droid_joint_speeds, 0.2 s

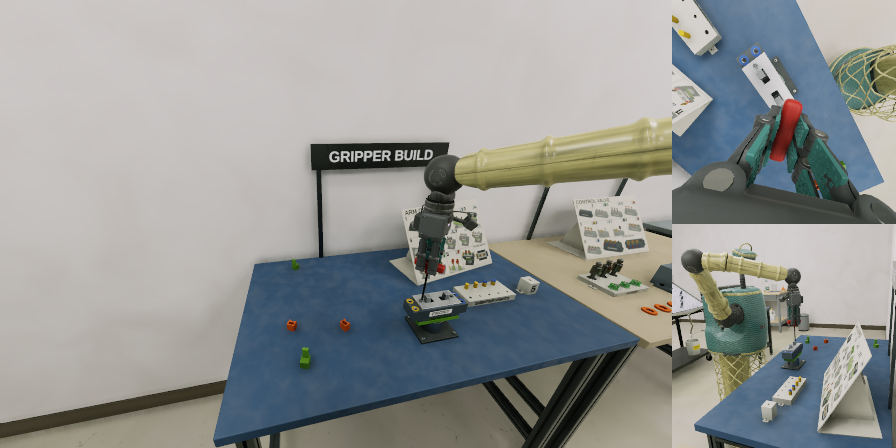R joints 154 42 35 112 -50 -75 -8, 635 -261 236, -1 0 -100, -77 64 1, 19. Torso joints 525. Base. Camera 143 -4 560, 92 -3 -39, -3 -100 0

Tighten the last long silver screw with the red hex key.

[-0.26, 0.23, 0.41, -0.01, -0.25, -0.27, -1.92, 1.00, -0.001, 0.000, 0.000, 0.00]
